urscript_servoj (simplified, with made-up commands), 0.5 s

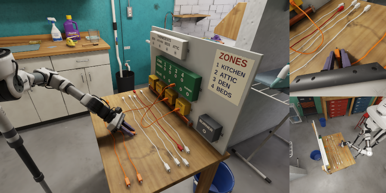R joints -81 73 120 134 155 40 -43, 667 -53 15, 64 -42 -65, -55 -83 -1, 22. Torso joints 607. Base. Camera 494 -615 585, 34 78 -52, 91 -40 0
servoj([-1.4221, 1.2812, 2.0872, 2.3473, 2.6976, 0.6989, -0.7473])
rq_move(204)
set_torso([0.607])
set_base([0.000, 0.000, 0.0000])

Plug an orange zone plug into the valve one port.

servoj([-1.4176, 1.2976, 2.0767, 2.3575, 2.6760, 0.7098, -0.7481])
rq_move(255)
